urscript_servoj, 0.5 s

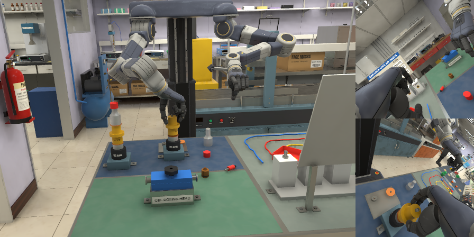R joints 21 61 -51 49 80 -101 -95, 537 -133 155, 0 0 -100, -43 90 0, 39, tips 15 20 124, 24 73 125, 6 73 125, -10 40 66, -21 40 59. L joints 59 72 -120 122 -15 -58 93, 491 127 212, 51 -10 -85, -84 17 -52, 34, tips 15 -13 109, 15 -81 110, 6 -43 74, -10 -40 66, -22 -39 59. Torso joints 706. Base. Camera 1572 -254 488, -94 13 -30, 14 99 -3
servoj([0.3733, 1.0603, -0.8842, 0.8617, 1.3886, -1.7651, -1.6600]) # right
rq_move(152) # right
set_thumb([0.015, 0.020, 0.124]) # right
set_index([0.024, 0.073, 0.125]) # right
set_middle([0.006, 0.073, 0.125]) # right
set_ring([-0.010, 0.040, 0.066]) # right
set_little([-0.021, 0.040, 0.059]) # right
servoj([1.0250, 1.2516, -2.0933, 2.1225, -0.2657, -1.0118, 1.6245]) # left
rq_move(164) # left
set_thumb([0.015, -0.013, 0.109]) # left
set_index([0.015, -0.081, 0.110]) # left
set_middle([0.006, -0.043, 0.074]) # left
set_ring([-0.010, -0.040, 0.066]) # left
set_little([-0.022, -0.039, 0.059]) # left
set_torso([0.706])
set_base([0.000, 0.000, 0.0000])

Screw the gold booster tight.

servoj([0.1728, 1.2115, -0.9563, 0.5314, 1.3770, -1.9599, -2.2046]) # right
rq_move(222) # right
set_thumb([0.016, 0.031, 0.123]) # right
set_index([0.023, 0.065, 0.125]) # right
set_middle([0.006, 0.065, 0.124]) # right
servoj([1.0252, 1.2514, -2.0936, 2.1240, -0.2659, -1.0130, 1.6242]) # left
rq_move(163) # left
set_little([-0.021, -0.039, 0.059]) # left
set_base([0.000, 0.000, 0.0001])
